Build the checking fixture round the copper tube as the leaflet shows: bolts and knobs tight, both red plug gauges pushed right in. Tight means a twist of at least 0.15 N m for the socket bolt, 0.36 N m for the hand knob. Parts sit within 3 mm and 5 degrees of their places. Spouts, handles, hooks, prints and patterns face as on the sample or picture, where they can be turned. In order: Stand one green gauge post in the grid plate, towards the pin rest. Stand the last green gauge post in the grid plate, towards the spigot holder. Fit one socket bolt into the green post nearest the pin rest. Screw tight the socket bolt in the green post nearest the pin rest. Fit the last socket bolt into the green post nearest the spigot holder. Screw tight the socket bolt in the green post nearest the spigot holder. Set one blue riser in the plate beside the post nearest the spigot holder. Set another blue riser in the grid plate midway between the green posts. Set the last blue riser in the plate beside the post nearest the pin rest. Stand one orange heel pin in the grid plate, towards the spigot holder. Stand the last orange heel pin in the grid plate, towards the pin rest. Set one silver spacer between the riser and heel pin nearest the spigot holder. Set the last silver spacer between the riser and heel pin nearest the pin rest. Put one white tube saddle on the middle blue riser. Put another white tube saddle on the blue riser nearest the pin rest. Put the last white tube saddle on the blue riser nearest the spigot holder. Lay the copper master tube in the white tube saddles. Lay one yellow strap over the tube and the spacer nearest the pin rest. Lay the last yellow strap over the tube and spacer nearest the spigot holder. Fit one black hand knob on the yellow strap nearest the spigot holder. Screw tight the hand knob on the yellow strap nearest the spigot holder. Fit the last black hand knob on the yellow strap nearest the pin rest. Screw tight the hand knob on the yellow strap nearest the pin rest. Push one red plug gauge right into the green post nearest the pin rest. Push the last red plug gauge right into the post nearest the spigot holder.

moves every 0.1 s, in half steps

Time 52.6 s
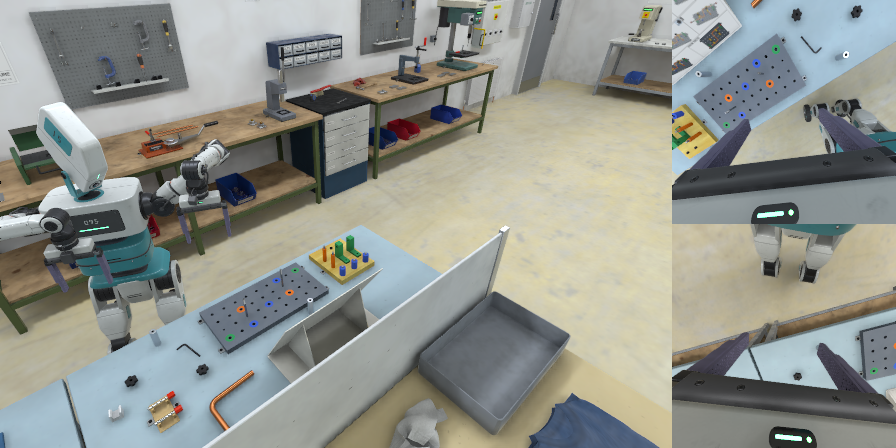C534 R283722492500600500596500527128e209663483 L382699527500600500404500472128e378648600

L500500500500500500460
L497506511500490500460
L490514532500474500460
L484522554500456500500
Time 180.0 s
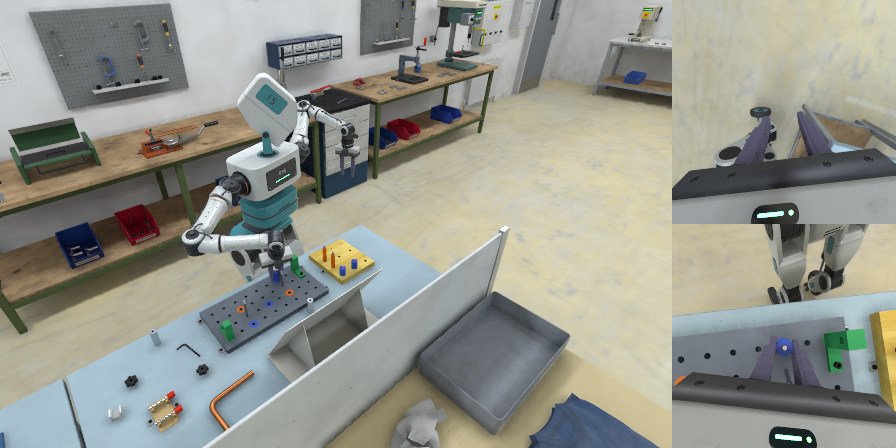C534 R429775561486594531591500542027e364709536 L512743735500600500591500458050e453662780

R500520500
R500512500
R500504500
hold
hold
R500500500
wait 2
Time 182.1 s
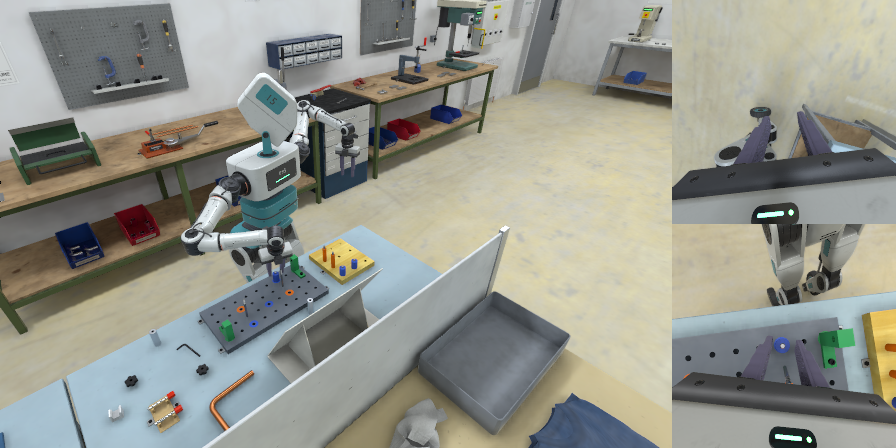C534 R431767561487594531592500540042e364707535 L512743735500600500591500458050e453662780

R575426516491530498500
R606450521489544497500
R619472524489550497500
R624486525487552498500
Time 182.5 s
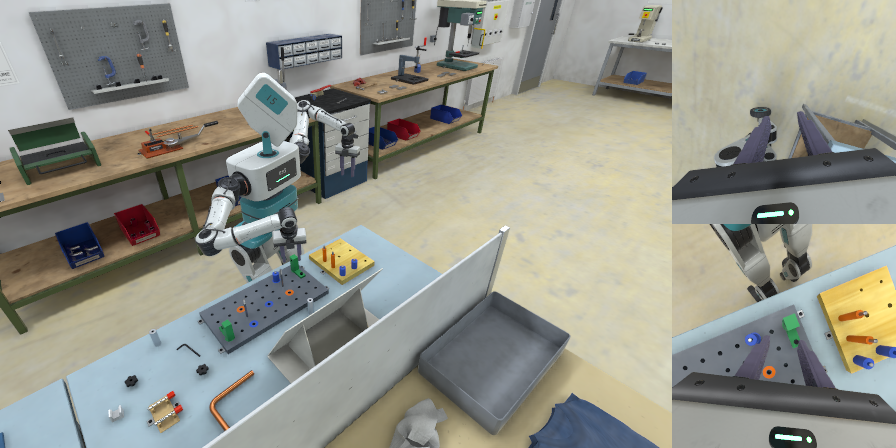C534 R451755565497597526599500511052e382708533 L512743735500600500591500458050e453662780

R626494524485554500500
R626494524485554500500e612490520
R623496523486554502500e610484529
R621496521486554502500
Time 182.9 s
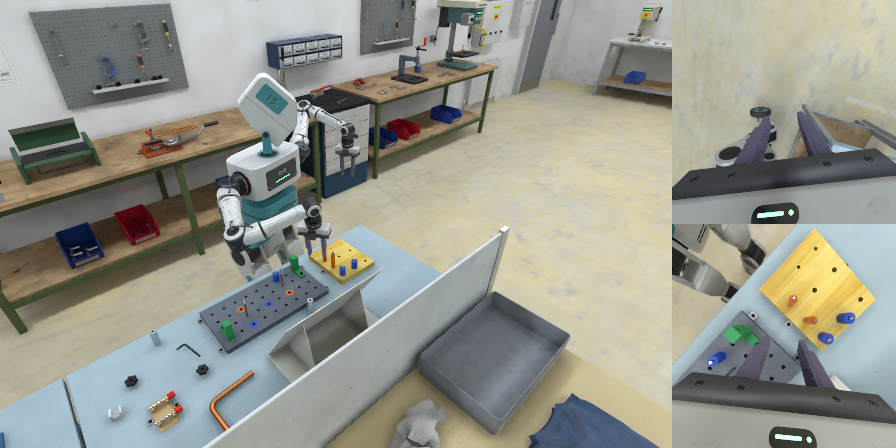C534 R475754570503599516597501476052e407706538 L512743735500600500591500458050e453662780

R621498523487554504500
R621502523487554506500
R617516523487552506500
R608530521489548505500
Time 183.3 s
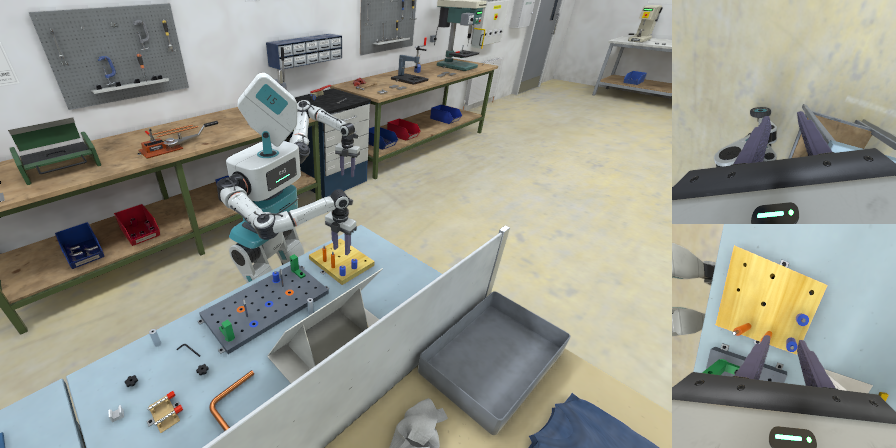C534 R504754576502600505577502436052e432701553 L512743735500600500591500458050e453662780

R577546513493534504500
R541552505494518502500
R516536499
R504514499
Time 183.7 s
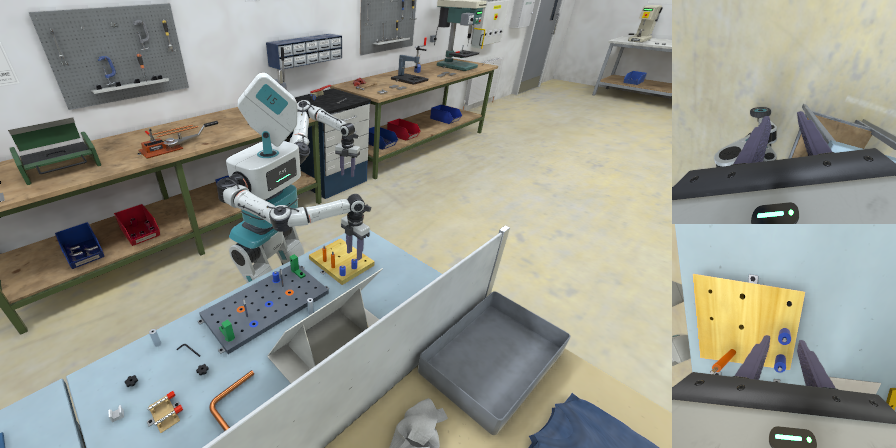C534 R516763579499600500565501424052e443703564 L512743735500600500591500458050e453662780

R499504498499500498500
R499502498
hold
hold
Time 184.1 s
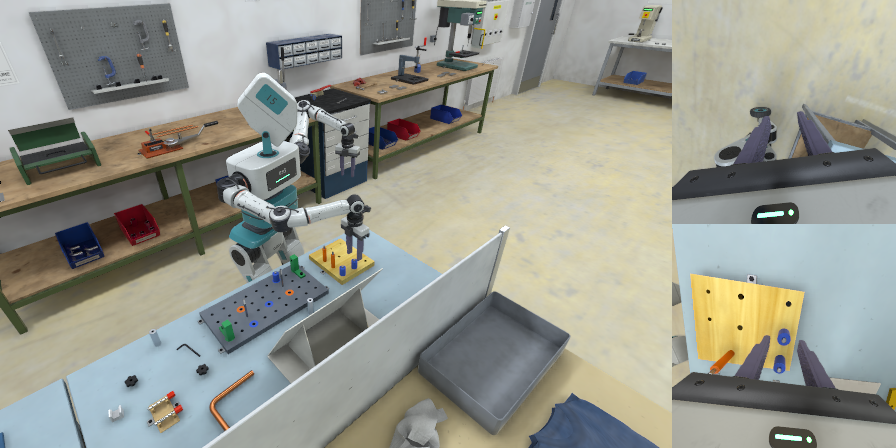C534 R516763578500600500565500424052e442703564 L512743735500600500591500458050e453662780

R499518498
R499538498
R499550498500502500500
R500550500
